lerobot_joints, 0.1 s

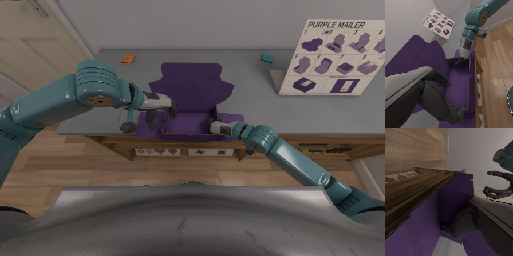R joints 12 39 -39 124 25 -36 -57, 446 -104 780, 79 3 -62, -3 100 1, 0, tips 15 38 124, 22 50 125, 6 50 124. L joints 63 46 -61 136 58 -80 31, 380 100 893, -9 4 -99, -65 76 9, 68, tips 15 -6 124, 21 -86 125, 4 -92 125. Torso joints 246. Base. Head 0 63. Camera 155 0 1280, 45 0 -89, 0 -100 0
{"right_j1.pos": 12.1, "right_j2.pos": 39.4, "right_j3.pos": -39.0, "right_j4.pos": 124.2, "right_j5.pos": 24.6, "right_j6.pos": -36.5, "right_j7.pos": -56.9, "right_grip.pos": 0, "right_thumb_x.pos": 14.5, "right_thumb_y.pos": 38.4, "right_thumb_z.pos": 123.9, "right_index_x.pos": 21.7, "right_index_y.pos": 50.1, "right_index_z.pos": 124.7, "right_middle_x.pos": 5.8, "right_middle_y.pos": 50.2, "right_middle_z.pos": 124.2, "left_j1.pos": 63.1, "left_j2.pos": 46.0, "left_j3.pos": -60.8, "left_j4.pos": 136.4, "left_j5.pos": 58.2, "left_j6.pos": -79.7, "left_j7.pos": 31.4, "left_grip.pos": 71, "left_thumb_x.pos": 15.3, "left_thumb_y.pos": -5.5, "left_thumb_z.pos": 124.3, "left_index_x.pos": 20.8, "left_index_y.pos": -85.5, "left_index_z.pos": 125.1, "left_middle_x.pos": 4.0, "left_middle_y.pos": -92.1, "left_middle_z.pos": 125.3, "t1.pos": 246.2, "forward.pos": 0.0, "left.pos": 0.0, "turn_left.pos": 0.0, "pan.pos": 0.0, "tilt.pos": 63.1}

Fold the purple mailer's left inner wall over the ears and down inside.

{"right_j1.pos": 11.4, "right_j2.pos": 39.2, "right_j3.pos": -39.3, "right_j4.pos": 122.5, "right_j5.pos": 23.5, "right_j6.pos": -34.4, "right_j7.pos": -57.7, "right_grip.pos": 0, "right_thumb_x.pos": 19.2, "right_thumb_y.pos": 66.9, "right_thumb_z.pos": 110.2, "right_index_x.pos": 18.9, "right_index_y.pos": 32.0, "right_index_z.pos": 115.1, "right_middle_x.pos": 5.1, "right_middle_y.pos": 40.0, "right_middle_z.pos": 119.1, "left_j1.pos": 58.2, "left_j2.pos": 58.8, "left_j3.pos": -54.9, "left_j4.pos": 138.3, "left_j5.pos": 65.6, "left_j6.pos": -64.9, "left_j7.pos": 18.5, "left_grip.pos": 61, "left_thumb_x.pos": 15.3, "left_thumb_y.pos": -10.6, "left_thumb_z.pos": 124.3, "left_index_x.pos": 20.8, "left_index_y.pos": -82.1, "left_index_z.pos": 125.1, "left_middle_x.pos": 4.0, "left_middle_y.pos": -86.0, "left_middle_z.pos": 125.3, "t1.pos": 245.6, "forward.pos": 0.0, "left.pos": 0.2, "turn_left.pos": 0.0, "pan.pos": 0.0, "tilt.pos": 63.1}
